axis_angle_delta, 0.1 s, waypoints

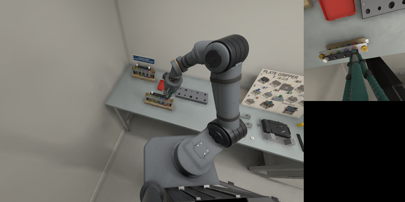R 474 32 156, 10 7 -99, 17 -98 -5, 15. Camera 10 166 825, 54 -2 -84, -5 -100 0

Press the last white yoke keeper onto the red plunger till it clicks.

position: 0.1 0.0 0.5; rotation: 0.42 -0.90 -0.08 0.9; gripper: 0.8
